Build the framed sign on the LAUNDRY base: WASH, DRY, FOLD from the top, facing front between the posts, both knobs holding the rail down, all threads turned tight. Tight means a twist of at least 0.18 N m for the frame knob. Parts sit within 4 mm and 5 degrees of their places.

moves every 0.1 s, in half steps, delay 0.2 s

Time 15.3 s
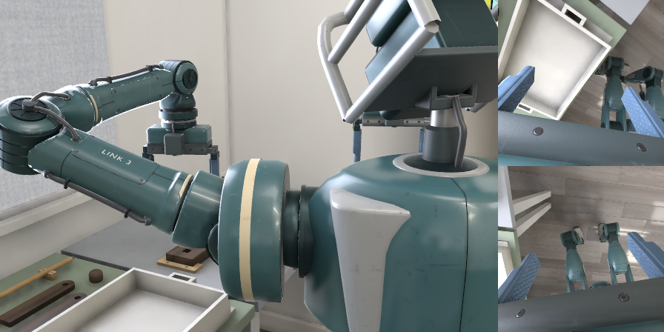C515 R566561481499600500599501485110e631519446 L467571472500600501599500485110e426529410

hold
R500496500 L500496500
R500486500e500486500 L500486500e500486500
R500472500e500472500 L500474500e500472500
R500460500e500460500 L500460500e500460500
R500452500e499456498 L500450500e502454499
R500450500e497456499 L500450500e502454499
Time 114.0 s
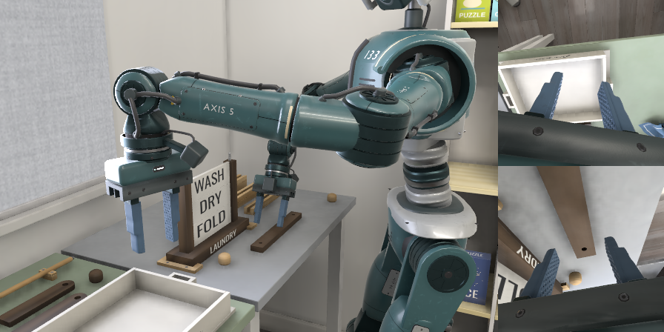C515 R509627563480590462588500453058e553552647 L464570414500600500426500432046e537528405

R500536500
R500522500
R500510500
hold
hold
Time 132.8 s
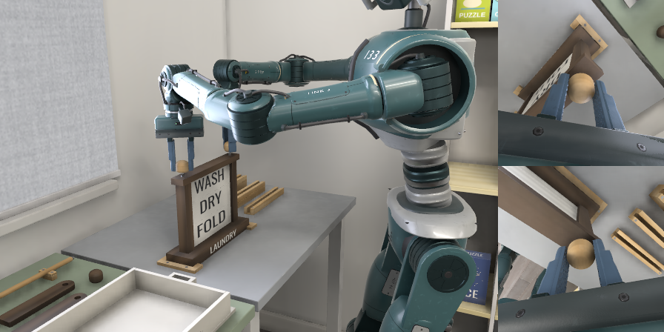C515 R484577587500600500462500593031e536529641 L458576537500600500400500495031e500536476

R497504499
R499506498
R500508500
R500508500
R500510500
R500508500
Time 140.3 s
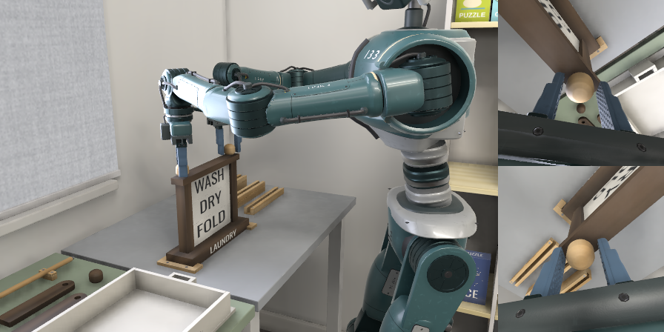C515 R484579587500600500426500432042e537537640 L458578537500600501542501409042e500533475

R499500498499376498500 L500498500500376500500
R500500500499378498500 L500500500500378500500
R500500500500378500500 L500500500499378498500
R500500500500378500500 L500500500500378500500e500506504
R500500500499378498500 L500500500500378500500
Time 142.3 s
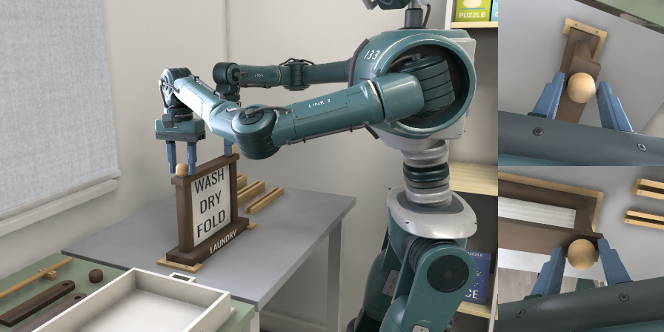C515 R484579587501600500509500600042e536532641 L458578537500600501408500539042e502543479

L500500500500502500460
L500500500500502500460
L500500500500500500460
hold
hold
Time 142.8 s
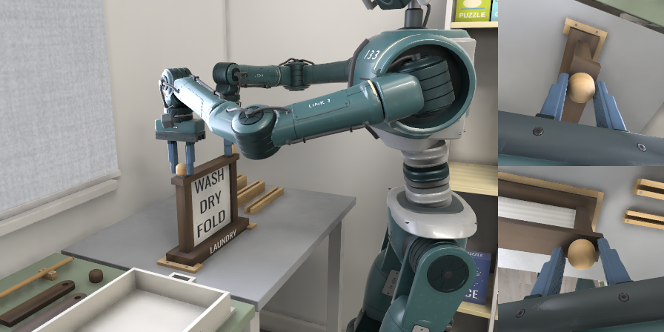C515 R484579587501600500509500600042e536532641 L458578537500600501408500539031e502543479

L500500500500530500500
L499500498500578500500
L499500498500610500500
L500500500500620500500e495482489
L500500500500622500500
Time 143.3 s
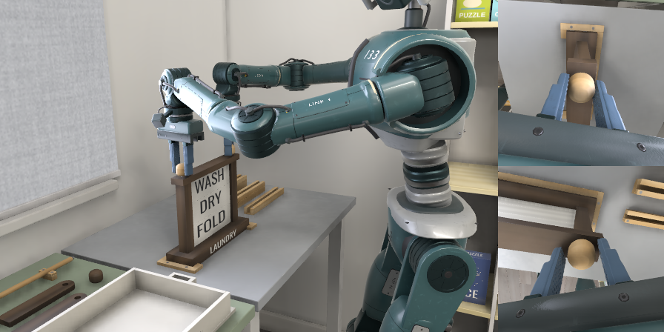C515 R484579587501600500509500600042e536532641 L458578537500600501436499577031e502542478

L500500500500622500500
L500500500500622500500
L500500500500622500500
L499500498500622500500
L499500498500622500500e496484493
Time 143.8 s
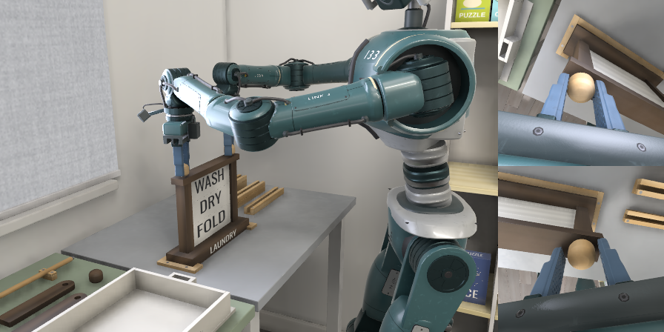C515 R484579587501600500509500600042e536532641 L458578537500600501540500592031e501538477

L500500500499622498500
L500500500499622498500
L500500500500622500500
L502500499500622500500
L502500499500622500500e496486498
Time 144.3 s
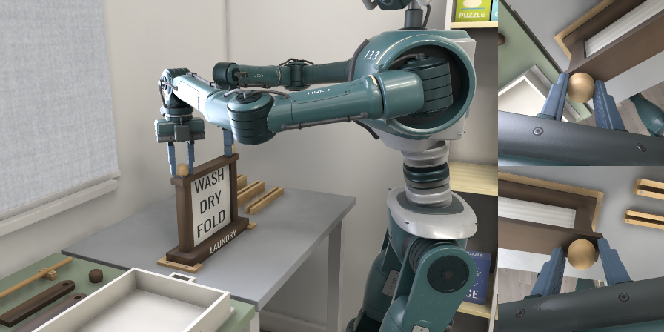C515 R484579587501600500509500600042e536532641 L458578537500600501600500505031e500535476

L500500500499622498500
L500500500499622498500
L502500499499622498500
L501500497499622498500
L501500497499622498500
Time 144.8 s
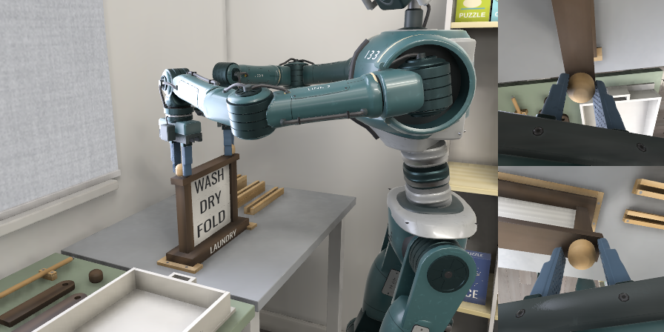C515 R484579587501600500509500600042e536532641 L458578537499600501549501413031e500533475

L501500497499622498500e499488498
L500500500500622500500
L500500500500590500500
L500500500498544501500
hold
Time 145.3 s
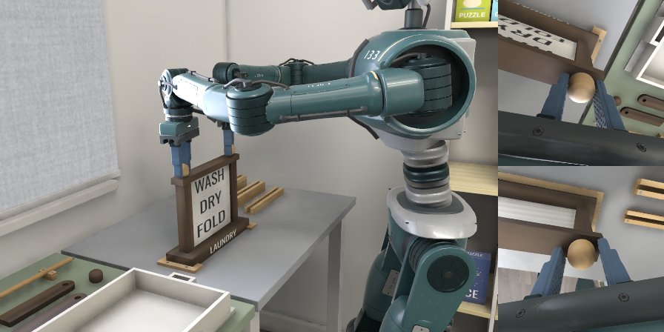C515 R484579587501600500509500600042e536532641 L458578537500600501451501413031e500531474

hold
R500500500500500500460 L499500498500500500511
R500500500500500500460
R500500500500500500462
hold
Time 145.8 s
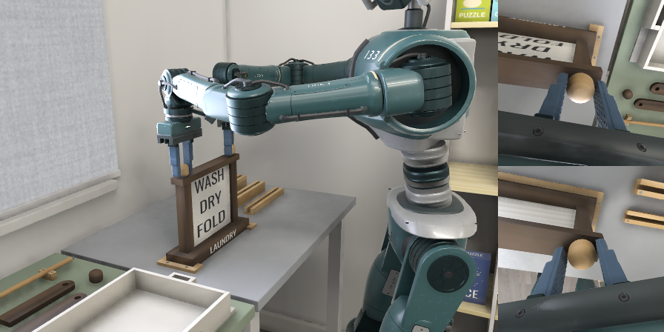C515 R484579587501600500509500600031e536532641 L458578537500600501447501415042e500531474

hold
R500500500500528500500 L500500500500470500500
R500500500500572500500 L500500500500424500500
R500500500501602502500 L501500502500394500500e499502503
R500500500501612502500 L501500502498386501500
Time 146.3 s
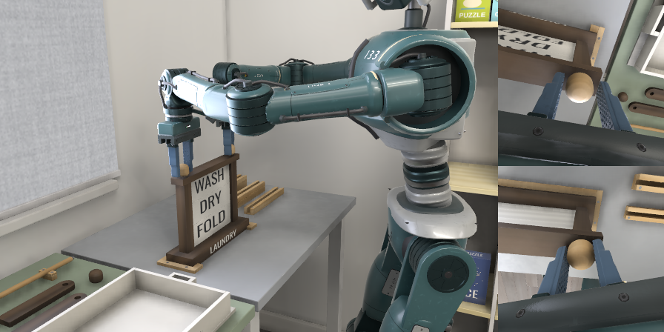C515 R484579587501600500532500595031e536532641 L458578537500600501469501405042e500532474

R500500500500614500500 L500500500500384500500
R500500500500614500500e500498500 L500500500500384500500
R500500500500612500500 L499500498500384500500
R500500500500612500500 L500502500500384500500
R500500500500612500500 L502502499500384500500e500504500
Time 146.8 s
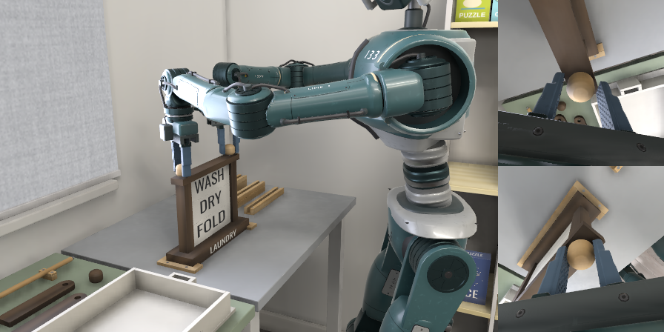C515 R484579587500600500598500522031e536533641 L458578537499600501567501426042e500533475

R500500500500614500500 L500500500500384500500
R500500500501614502500 L500498500500384500500
R500500500501612502500 L500500500500384500500
R499500498500612500500 L500500500500386500500
R499500498500612500500 L500500500500386500500
